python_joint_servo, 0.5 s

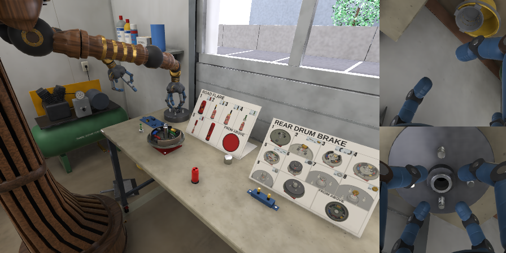R joints 11 77 -100 50 87 -74 -41, 848 -54 100, 0 0 -100, 14 99 0, 65, tips 0 -42 179, 43 0 179, 0 43 179, -43 0 179. L joints 61 86 -108 131 49 -73 78, 619 239 220, 43 0 -90, -90 2 -43, 56, tips 0 37 168, 146 0 158, 0 -38 168, -146 0 157. Torso joints 451. Base. Camera -39 -1125 653, 61 64 -47, 72 -69 0
right.servo_j([0.186, 1.349, -1.751, 0.864, 1.516, -1.289, -0.720])
right.gripper.move(0.065)
right.move_thumb(0.000, -0.042, 0.179)
right.move_index(0.043, 0.000, 0.179)
right.move_middle(0.000, 0.043, 0.179)
right.move_ring(-0.043, 0.000, 0.179)
left.servo_j([1.062, 1.505, -1.889, 2.294, 0.853, -1.266, 1.363])
left.gripper.move(0.056)
left.move_thumb(0.000, 0.037, 0.168)
left.move_index(0.146, 0.000, 0.158)
left.move_middle(0.000, -0.038, 0.168)
left.move_ring(-0.146, 0.000, 0.157)
torso.move(0.451)
base.move(0.000, 0.000, 0.000)

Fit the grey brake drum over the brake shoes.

right.servo_j([0.188, 1.347, -1.750, 0.864, 1.514, -1.288, -0.723])
right.gripper.move(0.066)
right.move_thumb(0.000, -0.043, 0.179)
right.move_index(0.042, 0.000, 0.178)
right.move_middle(0.000, 0.043, 0.178)
right.move_ring(-0.043, 0.000, 0.178)
left.servo_j([1.056, 1.504, -1.887, 2.293, 0.853, -1.270, 1.366])
left.move_thumb(0.000, 0.038, 0.168)
left.move_ring(-0.145, 0.000, 0.158)
